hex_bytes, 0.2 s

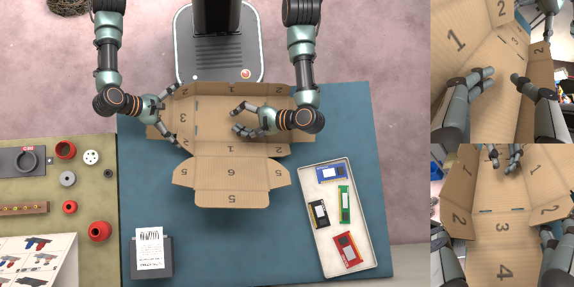R -106 1259 279, 77 64 -2, -3 0 -100, 126, tips 0 -90 135, 12 95 134, -12 64 148. L 62 1265 265, -81 57 12, -27 -54 79, 27, tips 0 23 145, 12 -21 147, -12 -22 147. Base. Camera 2161, 0 99 15, 100 0 0

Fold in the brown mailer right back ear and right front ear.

8667F784D800800800000800800800800800800800800800800800800800800800AF8800800800800800800800800800800800800
